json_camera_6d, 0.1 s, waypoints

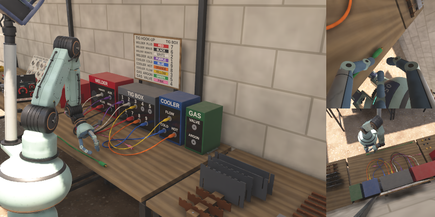R -351 209 1545, 52 80 -30, -38 -10 -92, 32, tips 0 -24 146, 21 12 146, -21 12 146. Base. Camera 782, 1 -94 -33
{"arm": {"position": [-0.351, 0.209, 1.545], "rotation": [0.766, -0.590, -0.254, -0.381, -0.100, -0.919], "gripper": 0.032, "thumb": [0.000, -0.024, 0.146], "index": [0.021, 0.012, 0.146], "middle": [-0.021, 0.012, 0.146]}, "base": [0.000, 0.000, 0.000]}

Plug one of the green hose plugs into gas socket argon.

{"arm": {"position": [-0.331, 0.222, 1.538], "rotation": [0.769, -0.590, -0.248, -0.372, -0.098, -0.923], "gripper": 0.034, "thumb": [0.000, -0.024, 0.146], "index": [0.021, 0.012, 0.146], "middle": [-0.022, 0.012, 0.146]}, "base": [0.000, 0.001, 0.000]}
